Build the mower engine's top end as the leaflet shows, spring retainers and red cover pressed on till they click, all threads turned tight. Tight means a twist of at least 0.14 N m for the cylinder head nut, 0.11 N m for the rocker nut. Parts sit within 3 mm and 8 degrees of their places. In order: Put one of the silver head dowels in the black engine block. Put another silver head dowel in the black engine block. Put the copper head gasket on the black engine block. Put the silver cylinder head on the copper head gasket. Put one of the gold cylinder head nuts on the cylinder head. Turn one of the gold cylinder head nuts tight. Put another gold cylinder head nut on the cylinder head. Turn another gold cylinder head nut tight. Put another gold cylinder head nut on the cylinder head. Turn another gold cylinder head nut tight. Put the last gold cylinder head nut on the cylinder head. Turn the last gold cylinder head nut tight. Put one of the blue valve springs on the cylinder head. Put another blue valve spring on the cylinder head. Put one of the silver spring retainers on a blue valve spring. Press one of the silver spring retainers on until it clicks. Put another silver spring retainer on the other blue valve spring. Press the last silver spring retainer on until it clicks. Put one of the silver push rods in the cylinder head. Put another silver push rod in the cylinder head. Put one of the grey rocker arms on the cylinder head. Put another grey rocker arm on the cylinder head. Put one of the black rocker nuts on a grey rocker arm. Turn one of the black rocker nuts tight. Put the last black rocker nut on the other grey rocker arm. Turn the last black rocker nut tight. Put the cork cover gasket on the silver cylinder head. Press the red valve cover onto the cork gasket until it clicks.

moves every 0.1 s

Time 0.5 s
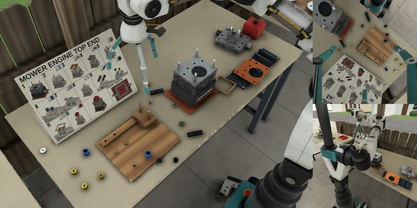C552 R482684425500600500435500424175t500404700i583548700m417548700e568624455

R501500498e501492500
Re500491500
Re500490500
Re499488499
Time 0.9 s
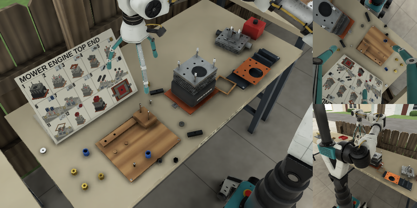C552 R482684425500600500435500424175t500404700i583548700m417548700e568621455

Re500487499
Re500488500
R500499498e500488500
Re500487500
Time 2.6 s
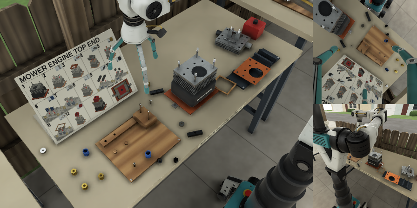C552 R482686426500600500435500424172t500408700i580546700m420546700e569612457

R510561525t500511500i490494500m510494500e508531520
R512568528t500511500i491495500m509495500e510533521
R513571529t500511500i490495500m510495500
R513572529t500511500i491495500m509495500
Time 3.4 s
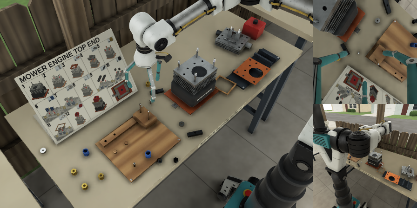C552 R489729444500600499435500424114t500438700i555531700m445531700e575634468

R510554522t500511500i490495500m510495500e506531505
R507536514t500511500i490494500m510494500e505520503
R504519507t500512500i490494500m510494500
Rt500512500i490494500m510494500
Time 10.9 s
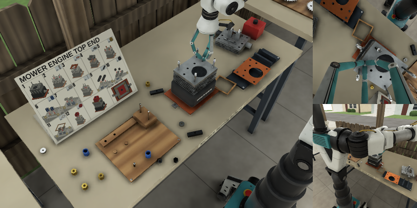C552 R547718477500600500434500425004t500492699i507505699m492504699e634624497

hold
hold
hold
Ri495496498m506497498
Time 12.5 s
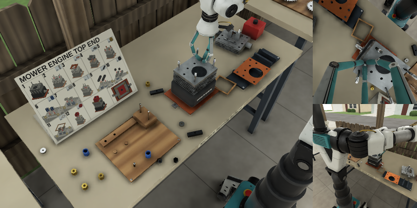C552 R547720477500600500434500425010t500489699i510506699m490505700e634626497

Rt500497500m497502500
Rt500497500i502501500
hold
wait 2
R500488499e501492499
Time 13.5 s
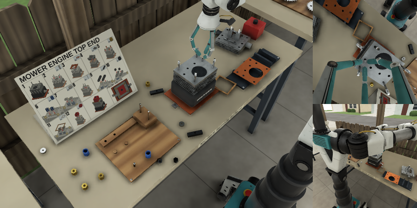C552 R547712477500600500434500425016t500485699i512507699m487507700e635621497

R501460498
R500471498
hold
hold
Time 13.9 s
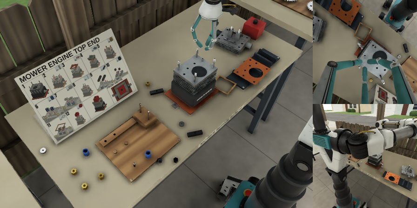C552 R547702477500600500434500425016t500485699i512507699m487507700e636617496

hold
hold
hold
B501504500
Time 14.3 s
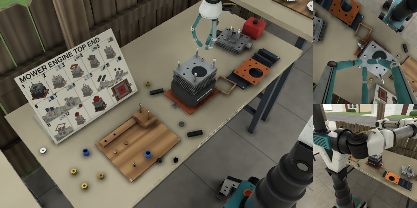C552 R547701477500600500434500425016t500485699i512507699m487507700e636617496

B503515500
B506531500
B509546500
B511553499
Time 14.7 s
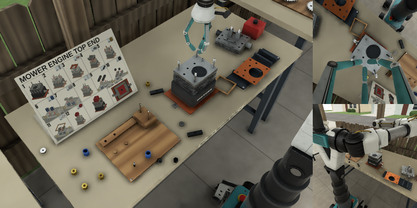C552 R537701469499600499434499425016t500485699i512507699m487507700e626617489

B511553499
B509545500
B507532500
B504514500
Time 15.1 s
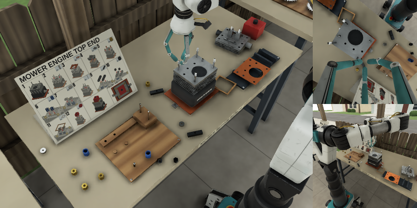C552 R520701455501600501434501425016t500485699i512507699m487507700e611617477

hold
hold
hold
hold
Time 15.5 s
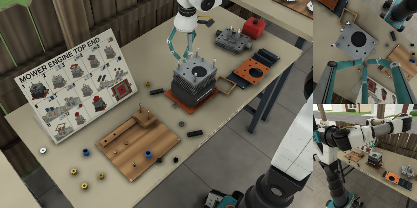C552 R524701459500600500434499425016t500485699i512507699m487507700e613617478

hold
hold
hold
hold
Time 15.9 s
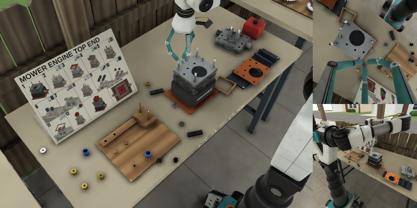C552 R522701457500600500434500425016t500485699i512507699m487507700e611617477

hold
hold
R494505486t500499500i501501500m499501500 B500500500
R486511473
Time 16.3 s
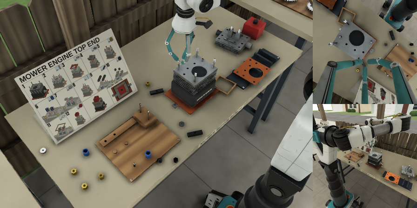C552 R521702456500600500434500425018t500485699i513507699m487508700e611617477

R477520455i501501500
R470525444e454508493
R467529437e448509490
R466530434500499500500e445510487
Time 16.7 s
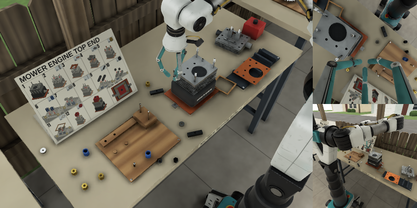C552 R513710440500600500434500425019t500484699i514508699m486508700e597619475

R466531433e442513483
R466531433
R466531433
R465531433
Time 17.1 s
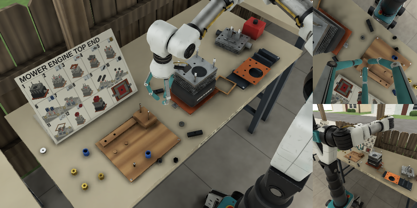C552 R502720420501600500435501424019t500484699i514508699m486508700e578623468

R465531433
R465531433e446522466
R466531433500499501500e446523461
R466531433e449523458
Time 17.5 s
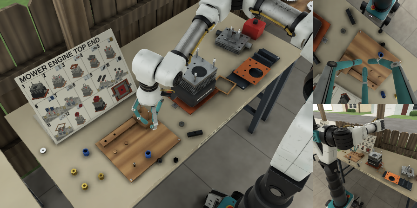C552 R491730400501600500435501424019t500484699i514508699m486508700e560630457

R466531433e451525454
R466530434e455525452
R470527441e461524454
R475523450e470521460
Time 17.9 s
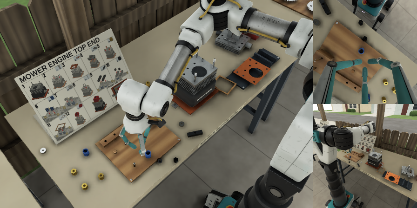C552 R481739380501600500435501424019t500484699i514508699m486508700e545638442

R483515466
hold
hold
hold
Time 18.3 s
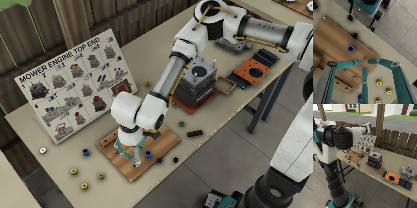C552 R478742374500600500435500424019t500484699i514508699m486508700e540641435

hold
R500513499
R499525499
R499533499
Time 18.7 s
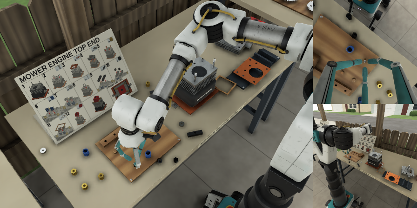C552 R478746374500600500435500424019t500484699i514508699m486508700e540643435

R498531499
R499521498
R500511498
hold
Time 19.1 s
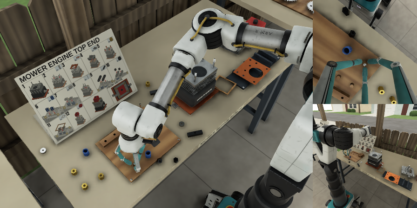C552 R477753374500600500435500424019t500484699i514508699m486508700e540648433

hold
hold
Rt500502500i498499500m503498500
Rt500504500i496497500m505497500
Rt500504500
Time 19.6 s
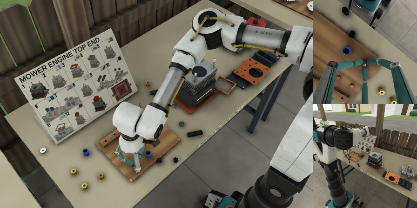C552 R477753374500600500435500424012t500487699i511506699m490506700e540649433

Rt500504500i496498500m504498500
Ri497498499m504498499
Rt500504499i494497498m507496498
R500498499t500501500i499499500m502499500
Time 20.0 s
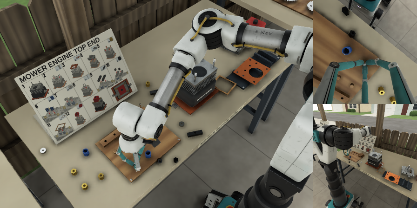C552 R477753374500600500435500424005t500490699i508504699m493504699e540649433

R500489499t500504498i495497498m505497498
R500480499e500487504
R500480499t500505499i494497498m506496498e500487504
Rt500504499e500491502
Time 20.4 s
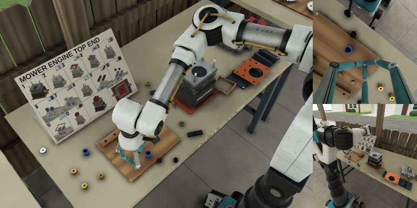C552 R477749374500600500435500424004t500491699i508504699m493504699e540646434

hold
hold
hold
hold
R508492512
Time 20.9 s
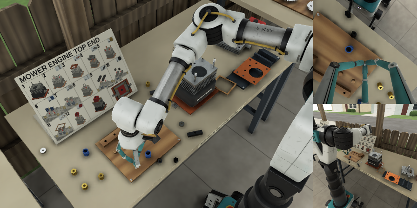C552 R477748374500600500435500424004t500491699i508504699m494504700e540645434

R517485527
R527476545
R535471557e542475552
R539468564e550472555
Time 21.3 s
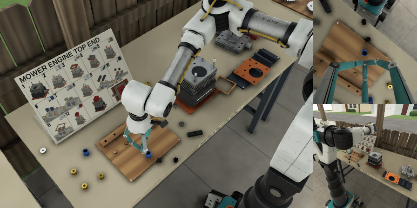C552 R485741388499600500435500424004t500491699i508504699m494504700e547640445

R541467567e555471553
R542466568e560473550
R541466568e562475545
R541466568e564476540
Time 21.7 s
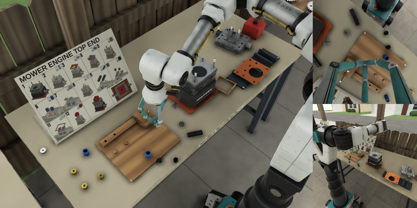C552 R498731409499600500435499424004t500491699i508504699m494504700e565631461

R541466567500501499500e566477536
R541465567e569478531
R541465567e569481526
R541466567e568483521
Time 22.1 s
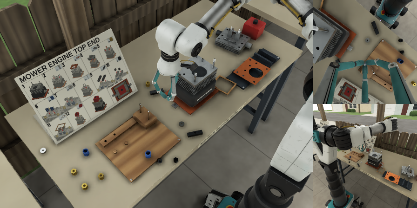C552 R510721431499600500435499424004t500491699i508504699m494504700e586624472

R541466567e569485517
R540467565e565486512
R538470562
R530485548
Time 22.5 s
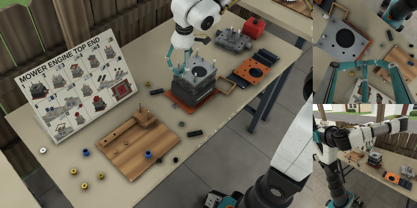C552 R522711452499600499435499424004t500491699i508504699m494504700e607620477

R520500533
R510507517
hold
hold
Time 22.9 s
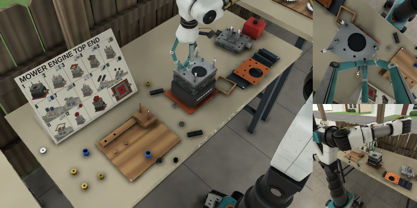C552 R526713458500600500435500424004t500491699i508504699m494504700e614621478

hold
hold
R501509498t500503499i495496498m506496497e501502501
R501517498e499505501
R501519498
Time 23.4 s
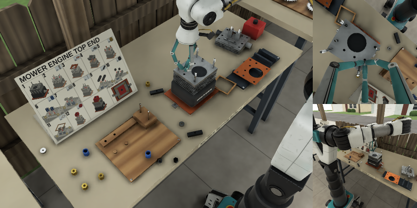C552 R526715458500600500435500424004t500490699i508504699m494504699e613621478

R500516498
hold
R500503498
hold
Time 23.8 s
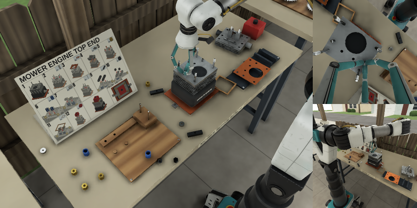C552 R526719458500600500435500424004t500490699i508503699m494504699e613623478

hold
hold
R500501499
R500502499
R500503499
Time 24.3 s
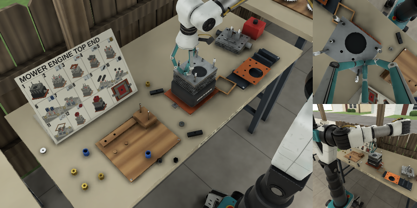C552 R526720458500600500435500424004t500490699i508503699m494504699e613623478

Rt500503499i496498498m503497498
Rt500501500i499499500m501499500
Rt500499500i501500500m499500500
Rt500499500i501501500m499501500
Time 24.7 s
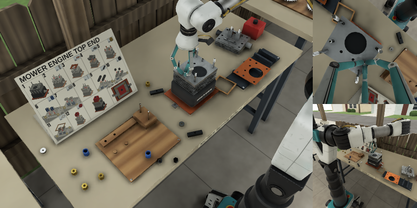C552 R526720458500600500435500424006t500490699i509504699m493504700e612624478

Rt500498500i502501500m499501500
Rt500497500i502501500m498501500
Rt500497500i503502500m497502500
Rm496503500
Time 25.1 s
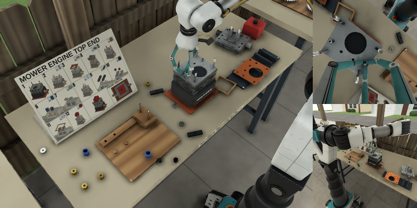C552 R526720458500600500435500424012t500486699i511505699m491505699e612624478

Ri502502500m496502500
hold
hold
hold
R500481498
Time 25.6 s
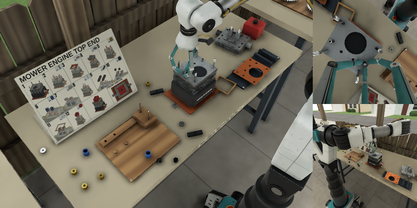C552 R526720458500600500435500424017t500486699i513507699m487507699e612624478

R500464498
R500448498
R501446498e509477497
R501459498
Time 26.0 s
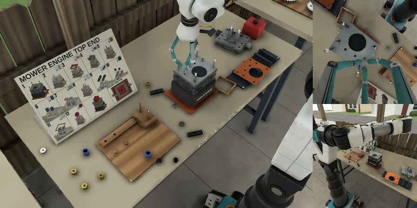C552 R526708458499600500435500424017t500486699i513507699m487507699e614619478

hold
R500490498
hold
hold
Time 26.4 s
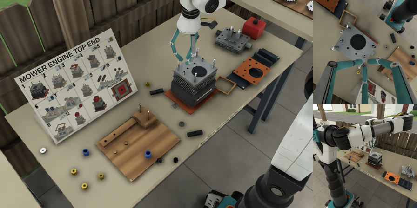C552 R526702458500600500435500424017t500486699i513507699m487507699e615616477

hold
Rt500495501i504502501m497502501
Rt500476506i520512506m480512506
Rt500447506i545527506m455526506
Rt500437501i559535500m440535500
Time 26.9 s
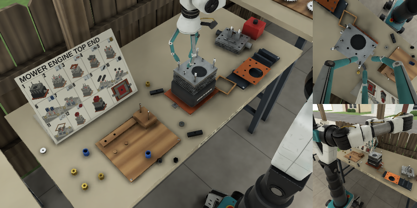C552 R526702458500600500435500424066t500459705i534519705m466519706e615616477

Rt500445494i550529494m450529494
hold
hold
Rt500497499
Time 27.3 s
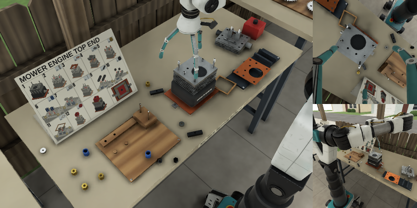C552 R526702458500600500435500424175t500405700i583548700m417548700e615616477

hold
R508499502t500506500i495497500m505497500
R522499508501501500500t500511500i491494500m509494500
R540499517t500512500i490494500m509494500
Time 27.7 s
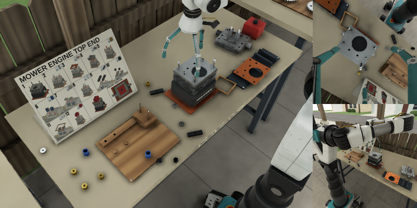C552 R529702459500600500434500425162t500413700i576544700m424544700e617616477

R557499524t500504500i499499500m501500500
R568499529501501499500t500505501i493496501m506497501e573513495
R575500531t500502500i498499500m501500500e578514489
R576503532501501498500t500503499m503498499e578519485
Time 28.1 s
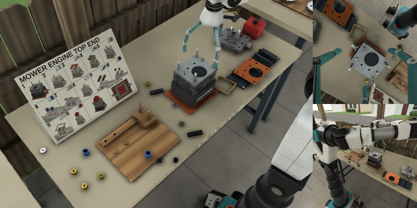C552 R550703469500600501433501425151t500419700i570541700m428541700e638620476

R576509531501501498500t500498499m498501499e577522480
R574516531502501498500t500504501i494497501m505497501
R572525530t500501501i499500500m502499500
R570532529t500505501i497498501m504498501
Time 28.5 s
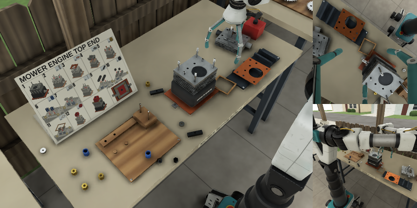C552 R573708480501600502433502426146t500420700i568540700m431540700e660627470

R568538528501501498500t500504501i497498501m504497501
R566543527t500498499i501501499m499500499
R565544527502501498500m498501499
R565545527t500496499
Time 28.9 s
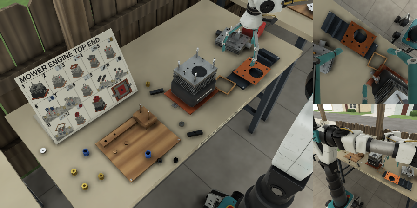C552 R593721489503600502432503426148t500419699i569540700m431540700e677635461

R565545527502501499500
R562542525502501499500i501500500
R555537522
R541528516
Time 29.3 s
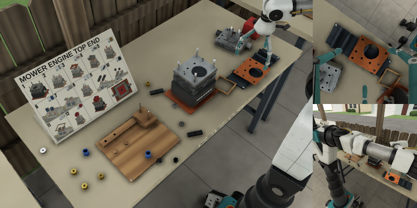C552 R612735497503600504432505427149t500419700i570541700m430540700e687639452

R525516509
hold
R504501501
hold
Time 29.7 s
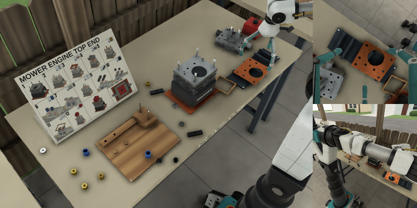C552 R616738499504600504432505427149t500419700i570541700m430540700e689639450

hold
hold
R500509499
R501520499
R502528500500501499500
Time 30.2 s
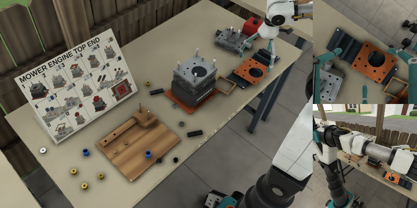C552 R617741499504600504432505427149t500419700i570541700m430540700e689639451

R502529500
R501527500
R501523499
R501515499
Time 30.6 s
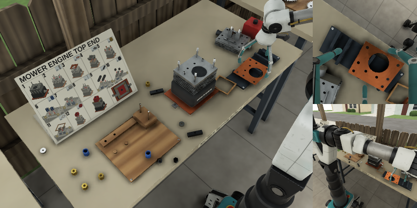C552 R617750500505600504431506428149t500419700i570541700m430540700e686638454

hold
R501502499
R500500498
hold
Rt500502500i498499500m502499500
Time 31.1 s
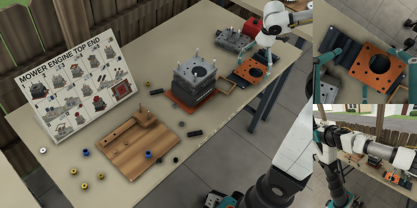C552 R617752500504600504431506428149t500419700i570541700m430540700e685638454

Rt500508500i493496500m507496500
Rt500512500i490494500m510494500
Rt500511500i490494500m510494500
Rt500512500i500501500m500501500
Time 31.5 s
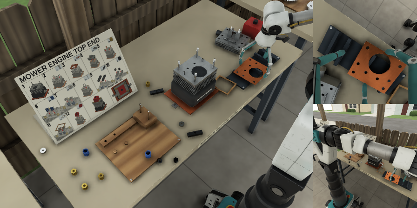C552 R617751500504600504431506428130t500431700i563536699m437535699e685638454

Rt500501500i497499501m503499501
Rt500503500i492496501m508496501
Rt500502500i489494501m511494501
Rt500506500i489494500m512494500
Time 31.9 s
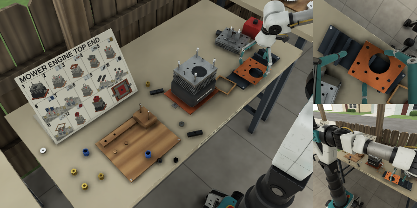C552 R617751500504600504431506428123t500436700i561534700m439534700e685638454

Rt500506500i488493500m513494500
R501500499501500500500t500507500i485493500m514494500
Rt500506500i484493501m516494501
Rt500506500i482493501m517493501
